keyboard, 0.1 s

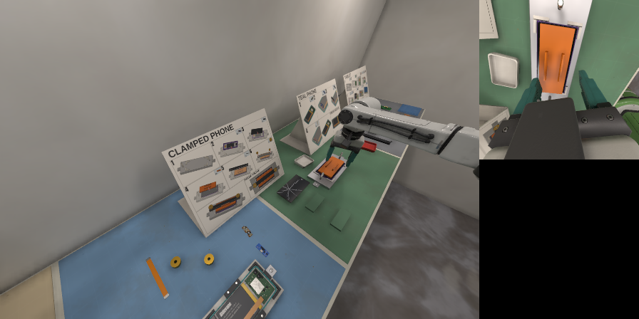R 418 462 539, 0 100 0, 88 0 -47, 68. Base. Head -44 40. Camera 540, 0 65 76, 100 0 0

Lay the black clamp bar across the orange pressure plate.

> d8 r4 q9 x24
